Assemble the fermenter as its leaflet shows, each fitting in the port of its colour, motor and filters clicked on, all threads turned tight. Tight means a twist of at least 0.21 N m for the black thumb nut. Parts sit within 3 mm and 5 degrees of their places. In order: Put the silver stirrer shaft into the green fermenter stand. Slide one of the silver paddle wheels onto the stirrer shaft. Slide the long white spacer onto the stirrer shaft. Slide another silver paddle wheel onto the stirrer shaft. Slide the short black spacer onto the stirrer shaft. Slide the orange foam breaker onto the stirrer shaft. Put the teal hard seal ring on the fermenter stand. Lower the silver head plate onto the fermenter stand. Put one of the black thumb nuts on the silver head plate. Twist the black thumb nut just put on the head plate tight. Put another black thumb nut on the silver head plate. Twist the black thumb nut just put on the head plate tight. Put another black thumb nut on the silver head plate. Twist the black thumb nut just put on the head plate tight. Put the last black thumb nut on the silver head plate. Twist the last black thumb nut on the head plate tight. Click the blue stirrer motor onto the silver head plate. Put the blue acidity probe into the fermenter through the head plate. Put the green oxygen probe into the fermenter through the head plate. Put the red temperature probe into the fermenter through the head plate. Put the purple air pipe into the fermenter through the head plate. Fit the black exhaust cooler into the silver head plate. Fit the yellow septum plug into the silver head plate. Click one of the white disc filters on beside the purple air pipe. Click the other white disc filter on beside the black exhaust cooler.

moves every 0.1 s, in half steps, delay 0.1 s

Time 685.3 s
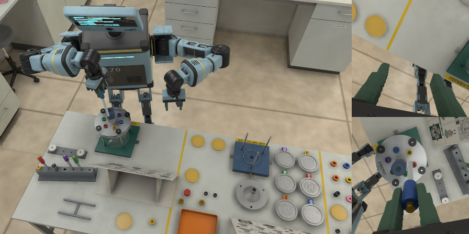C554 R418767478500600499472499404020e344731491 L499804482500600500400500492060e557757532

R544570534
R523584517
R509574509e501528485
R506552507e497516492
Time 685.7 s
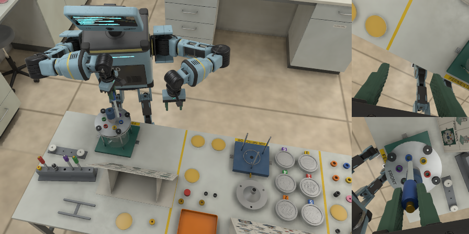C554 R424783483500600500473500404020e348736487 L499804482500600500400500492060e557758532

R505526504
R504508502
hold
hold
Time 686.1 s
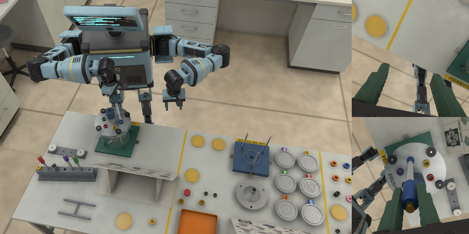C554 R425787483500600500473500404020e348737486 L499804482500600500400500492060e557758532

hold
hold
R500512500
R502526501
R500530500
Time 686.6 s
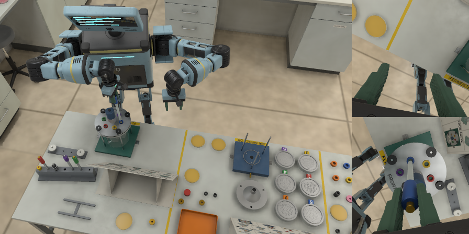C554 R425789483500600500473499404020e348739486 L499804482500600500400500492060e557758532

R500526500
R500528500
R500538500
R500554500e502520492
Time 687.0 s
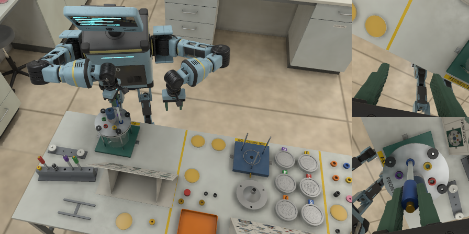C554 R425796483500600499473499404020e348742484 L499804482500600500400500492060e557758532

R498566499
R499572502
R500574500
R500574500
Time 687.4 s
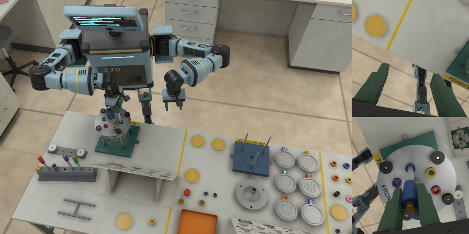C554 R425812483500600500473500404020e348749481 L499804482500600500400500492060e557758532

R500572500e507532490
R497564501e508526493
R497554501
R497540501499500502500
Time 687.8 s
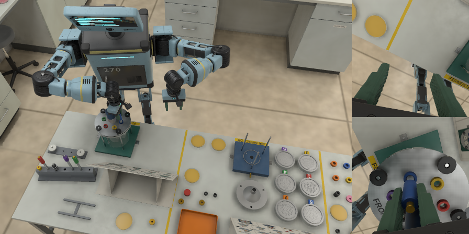C554 R425824483501600500473500404020e349755480 L499804482500600500400500492060e557758532

R498526499
R498512499
R497504501
hold
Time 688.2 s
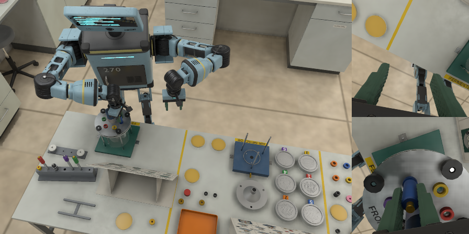C554 R425829483500600499473499404020e350758479 L499804482500600500400500492060e557758532

hold
R497504501502500501512
hold
hold
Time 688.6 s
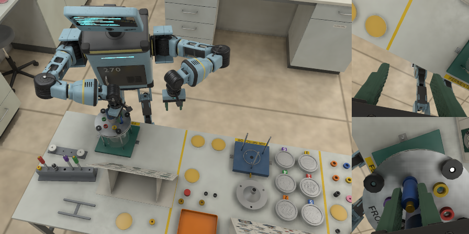C554 R425830483500600500474500404029e350758479 L499804482500600500400500492060e557758532

hold
hold
hold
R501472498
R499444497
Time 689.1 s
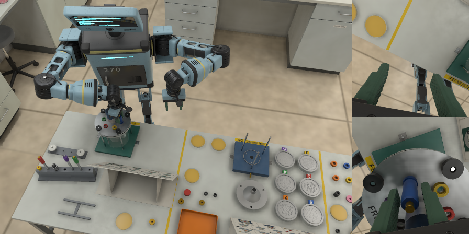C554 R425827483500600500474500404032e350757479 L499804482500600500400500492060e557758532

R494422493
R486414487500500500506e480454515
R471424468e465462517
R453446449e453480515
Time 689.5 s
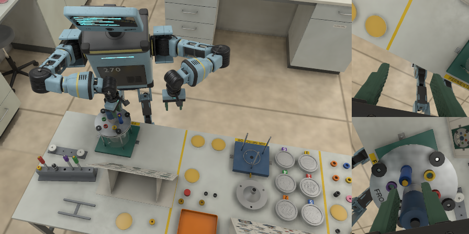C554 R422810480500600499474500404038e345749482 L499804482500600500400500492060e557758532

R439482433
R434512429500498500500
R434524429
R434530429
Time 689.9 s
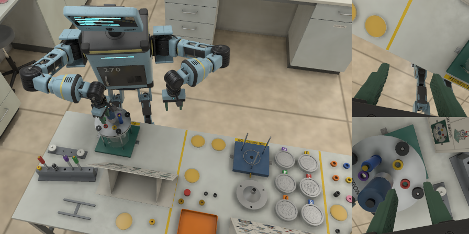C554 R409809467501600500474500403038e336751484 L499804482500600500400500492060e557758532

R434532429499498502500e465520508
R434532429
R434530429
R434532429
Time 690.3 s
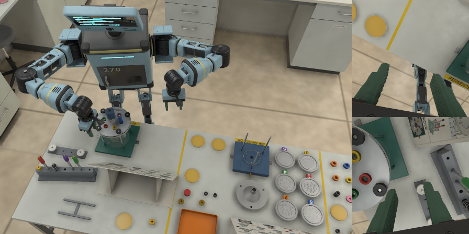C554 R393817449500600500475500403038e326758486 L499804482500600500400500492060e557758532

R436530430
R434530429
R435530432497498501500e493516501
R441528439
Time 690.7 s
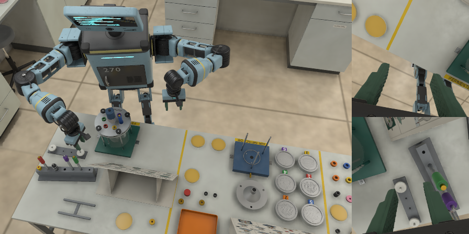C554 R379824434500600500476500403038e323763486 L499804482500600500400500492060e557758532

R454520452
R468516465500500500500
R484508482
hold
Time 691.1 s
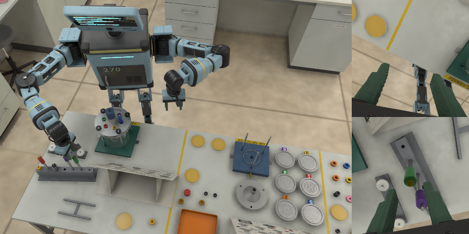C554 R371827426500600500476500403038e324765486 L499804482500600500400500492060e557758532

R500500500
hold
R500502500
R508518502
R513534502
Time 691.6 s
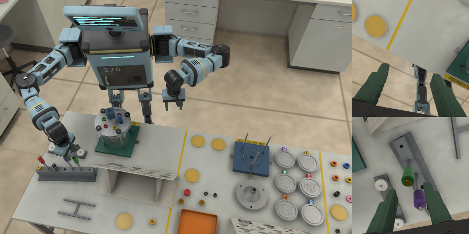C554 R372827426500600500476500403038e324766486 L499804482500600500400500492060e557758532

R511542501
R504540500
R502540501
R500536500e504510497
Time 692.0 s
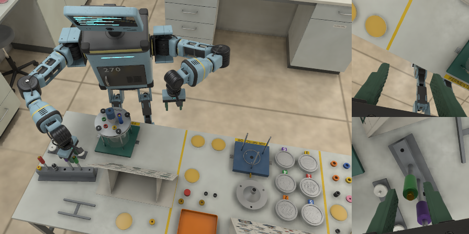C554 R373836426500600500476500403038e325771485 L499804482500600500400500492060e557758532

R500522500
hold
hold
R498500499500500500462
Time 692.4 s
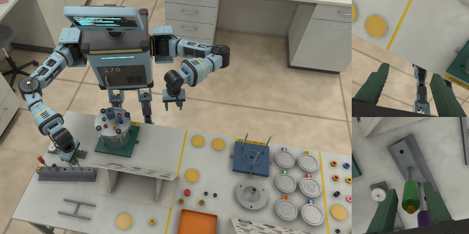C554 R374840426500600500476500403038e325771484 L499804482500600500400500492060e557758532

hold
R500500500
hold
hold
